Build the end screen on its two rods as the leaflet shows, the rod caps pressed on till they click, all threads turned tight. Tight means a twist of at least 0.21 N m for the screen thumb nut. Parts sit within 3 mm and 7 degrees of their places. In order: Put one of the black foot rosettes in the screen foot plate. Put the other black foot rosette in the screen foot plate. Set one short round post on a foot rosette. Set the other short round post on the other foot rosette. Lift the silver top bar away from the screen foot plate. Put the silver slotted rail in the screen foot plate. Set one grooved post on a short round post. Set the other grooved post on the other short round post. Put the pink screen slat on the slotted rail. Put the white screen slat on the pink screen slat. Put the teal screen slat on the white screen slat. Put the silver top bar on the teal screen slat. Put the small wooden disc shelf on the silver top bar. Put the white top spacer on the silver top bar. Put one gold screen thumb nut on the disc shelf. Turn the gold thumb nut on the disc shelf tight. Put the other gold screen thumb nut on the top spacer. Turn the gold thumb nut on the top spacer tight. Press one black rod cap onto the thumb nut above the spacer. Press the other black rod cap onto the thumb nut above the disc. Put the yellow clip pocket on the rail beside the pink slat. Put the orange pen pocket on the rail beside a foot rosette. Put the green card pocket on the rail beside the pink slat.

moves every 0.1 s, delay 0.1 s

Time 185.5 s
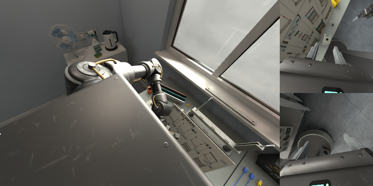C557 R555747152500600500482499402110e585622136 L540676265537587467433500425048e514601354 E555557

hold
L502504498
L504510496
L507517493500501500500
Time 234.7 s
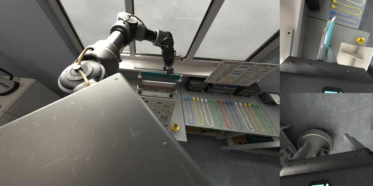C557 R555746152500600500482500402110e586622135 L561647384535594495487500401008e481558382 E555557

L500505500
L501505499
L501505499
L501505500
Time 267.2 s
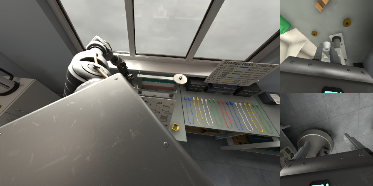C557 R555747152500600500482500402110e585622136 L479690392536586465570499571023e438578378 E555557

L508448520499509500500e508470510
L507448519499509500500e510471509
L508447518499510500500e513475507
L509446517499510500500e516478506
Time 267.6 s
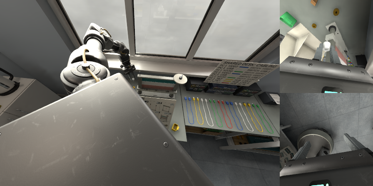C557 R555746151500600500482499402110e585622135 L482671400532586460578500562023e440568380 E555557

L510446514499510500500e519479507
L512446510499510500500e521479506
L515446502499510500500e518475503
L518448493499509500500e511472501
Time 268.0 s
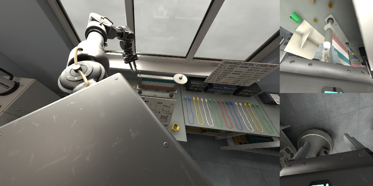C557 R555746151500600500482499402110e586622135 L487648405527586456586500551023e446559382 E555557

L520455482499508500500e500476499
L521465473499508500500e494483498
L518481471499506500500e490492498
L514495477499504500500
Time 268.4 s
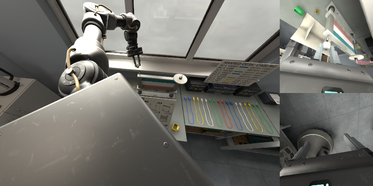C557 R555747152500600500482500402110e585622136 L495631396521585452592500540023e446549382 E555557

L508505487
L503509496
L500510500
L500508500
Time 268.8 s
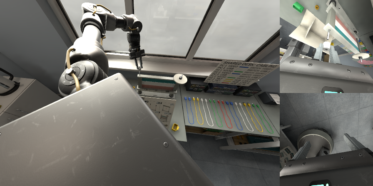C557 R555746151500600500482499402110e585622135 L497633391520585451592501538023e445549382 E555557

L500505500
hold
L500500500
hold
L500500500
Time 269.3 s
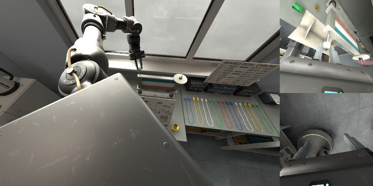C557 R555747152500600500482500402110e585622135 L497635392520585451592500538023e445550382 E555557

L500502500
L501505500
L501506500
L500506500
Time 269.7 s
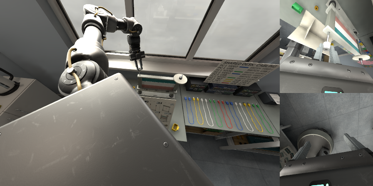C557 R555747152500600500482500402110e586622135 L498636392520585451592500538023e446551382 E555557

L500507500
L500509500
L500511501
L499513501
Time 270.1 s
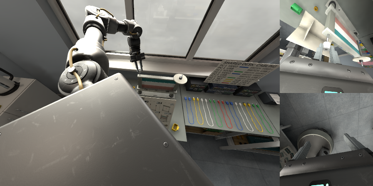C557 R555747152500600500482500402110e586622135 L498639392520585451592500538023e446552382 E555557

L499512500
L500510500
L500508501
L500507501
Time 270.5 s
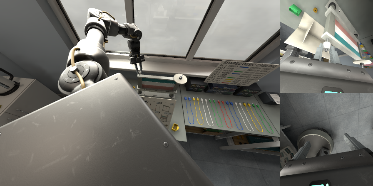C557 R555747151500600500482500402110e585622135 L497644392520585451592500538023e448554383 E555557

hold
hold
hold
L500504500502500500500
L500507499503500501500
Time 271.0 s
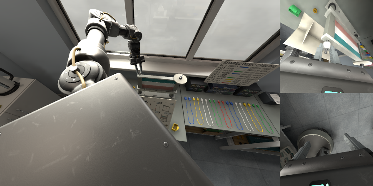C557 R555747152500600500482500402110e585622136 L497646392520585451592501538023e448555383 E555557

L500509499
L500508500
L500504500501500500500
hold
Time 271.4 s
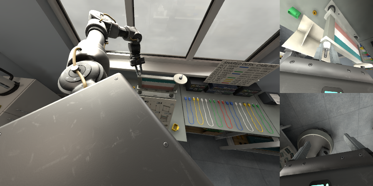C557 R555747151500600500482500402110e586622135 L497649392519586453592500538023e448556383 E555557

L500500499
hold
L500500500
hold
L500500500500500500524
